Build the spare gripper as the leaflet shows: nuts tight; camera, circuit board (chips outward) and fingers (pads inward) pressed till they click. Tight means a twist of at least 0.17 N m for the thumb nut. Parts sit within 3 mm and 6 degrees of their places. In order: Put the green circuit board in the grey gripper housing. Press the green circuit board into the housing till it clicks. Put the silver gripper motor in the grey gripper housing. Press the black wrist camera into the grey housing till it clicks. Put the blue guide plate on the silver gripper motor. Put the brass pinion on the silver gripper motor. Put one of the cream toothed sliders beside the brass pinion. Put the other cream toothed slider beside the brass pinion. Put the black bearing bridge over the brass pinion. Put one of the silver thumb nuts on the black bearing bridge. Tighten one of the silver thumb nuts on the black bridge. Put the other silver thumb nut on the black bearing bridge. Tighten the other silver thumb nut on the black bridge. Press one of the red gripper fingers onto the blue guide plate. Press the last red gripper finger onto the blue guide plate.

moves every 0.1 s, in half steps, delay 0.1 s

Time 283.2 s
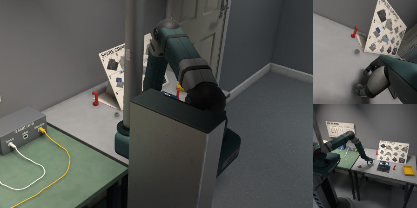C529 R491745645486599498485500599026t515518625i515575625m507544574e518613583

R498500510
R499496506
R502488498
R503476490500500500500
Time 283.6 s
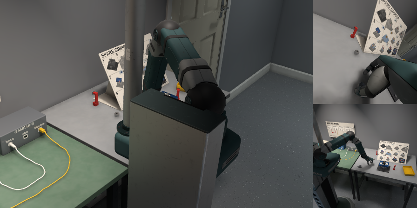C529 R490744647486599498485500599026t515518625i515575625m507544574e518614584

R505472483
R503476478
R502486484
hold
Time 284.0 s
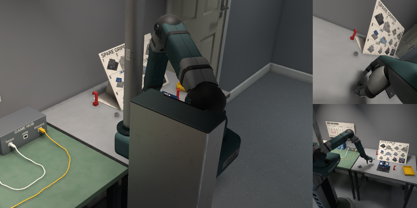C529 R491739643486599498485500599026t515518625i515575625m507544574e518608582

hold
hold
hold
R498490500503490492500i500499500
R498480500506478485500t500501500i499500500
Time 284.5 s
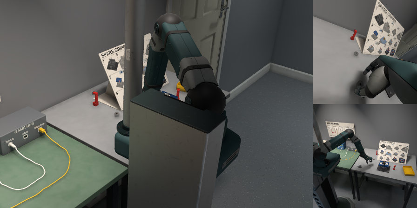C529 R491739643487599498485500599026t515518625i515575625m507544574e518607582

R498478500509472481500t500505499i500496500
R498482500509472481500t500501500i500501500
R498488500509474483500i500500501
R500494498509474483500i500501500
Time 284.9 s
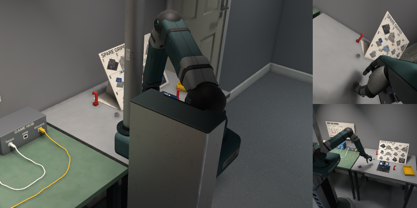C529 R491735643500600503466497594023t515520624i515574625m507544574e518604580

R500498498509474481500t500499500
R500500500509474481500
R500502500509474481500
R502504498511474481500
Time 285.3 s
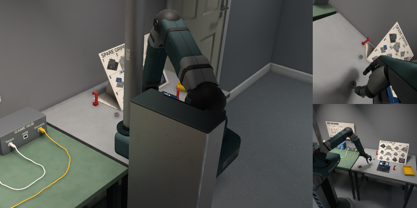C529 R492735644512599510448497586025t515519624i515574625m507544574e517603580

R502506498511474481500
R502510498509474481500
R502524500506482485500
R502532498503488492500
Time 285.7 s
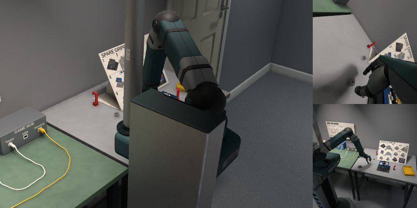C529 R493736644522595520433499574025t515519624i515574625m507544574e516604580

R500524498503496496500
R500508500
hold
R500498500500500500500
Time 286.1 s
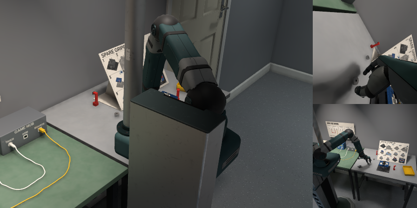C529 R493740644523595522431500572025t515519624i515574625m507544574e516608581

R500500500
hold
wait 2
R502516498
R503534496
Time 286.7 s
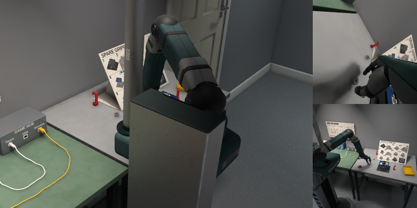C529 R493741644523595522431500572025t515519624i515574625m507544574e516608581

R502538498
R500528500
R500516498
hold
